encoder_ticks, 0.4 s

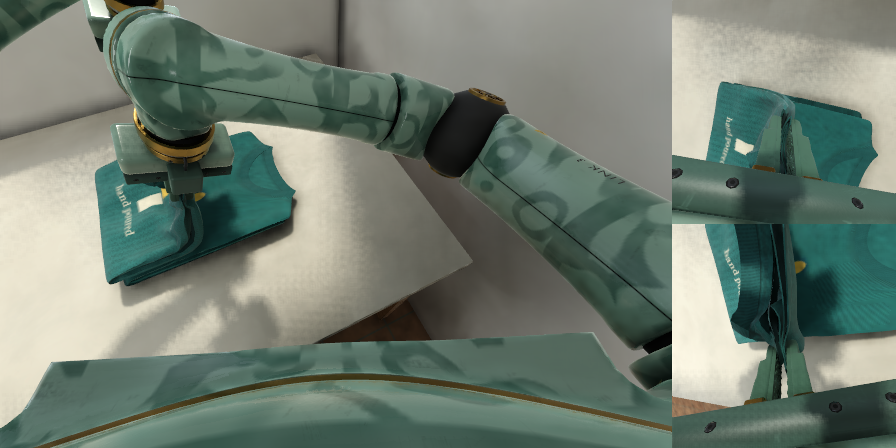R joints 82 -10 -74 91 96 -100 104, 381 211 991, 8 44 -89, 39 -84 -38, 8. L joints 98 34 -82 79 118 -138 -66, 599 295 1015, 11 39 -91, 40 -86 -32, 8. Torso joints 295. Base. Camera 147 -3 1311, 46 -2 -89, -5 -100 0
2978,1930,1208,3088,3141,911,3236,8,3160,2435,1114,2943,3386,482,1298,8,295,0,0,2048

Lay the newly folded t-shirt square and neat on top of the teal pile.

2916,1971,1218,3118,3095,944,3195,4,3132,2397,1109,2911,3343,498,1291,8,294,0,0,2048
